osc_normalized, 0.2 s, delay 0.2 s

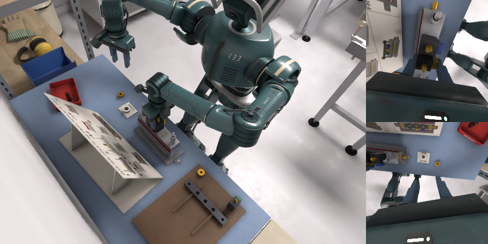R 404 -233 269, 1 0 -100, 34 -94 0, 44. L 413 -1 140, 0 1 -100, -100 -1 0, 46. Base. Camera 759 438 984, -41 -38 -83, -74 67 6

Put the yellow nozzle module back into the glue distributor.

[0.000, 0.000, 0.000, 0.000, 0.000, 0.000, 0.20, 0.000, 0.000, 0.000, 0.000, 0.000, 0.000, -0.10, 0.000, 0.000, 0.000]
